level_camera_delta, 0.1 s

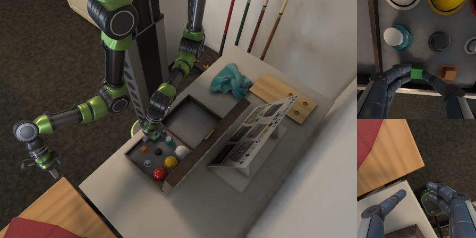R -528 988 343, 0 100 0, -47 0 88, 42, tips 0 -30 145, 12 29 146, -12 29 146. L -146 1068 525, 0 100 1, -67 0 -74, 19, tips 0 18 145, 12 -18 146, -12 -17 146. Base. Camera 1120, -2 86 50, 100 3 0

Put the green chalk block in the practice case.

R500500500500500500501t500499500i500500500m500500500 L500506500500500500485t500493498i500505498m500507498 B500500500
